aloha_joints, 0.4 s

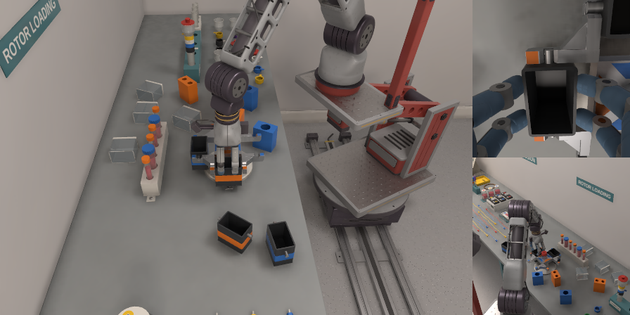R joints -20 38 98 0 44 136, 841 202 95, 1 0 -100, -43 -90 0, 42, tips 19 -30 146, 18 29 146, -18 29 146, -18 -29 146. Torso joints 376. Base. Camera 1157 858 785, -34 -65 -68, -89 46 0
[-0.356, 0.656, 1.713, -0.005, 0.767, 2.378, 0.34, 0.019, -0.030, 0.146, 0.018, 0.029, 0.146, -0.018, 0.029, 0.146, -0.018, -0.029, 0.146, 0.376, 0.000, 0.000, 0.000]

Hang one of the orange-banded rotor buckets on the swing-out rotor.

[-0.357, 0.657, 1.711, -0.005, 0.767, 2.379, 0.27, 0.019, -0.028, 0.146, 0.018, 0.026, 0.146, -0.018, 0.027, 0.145, -0.018, -0.027, 0.145, 0.376, 0.000, 0.000, 0.000]
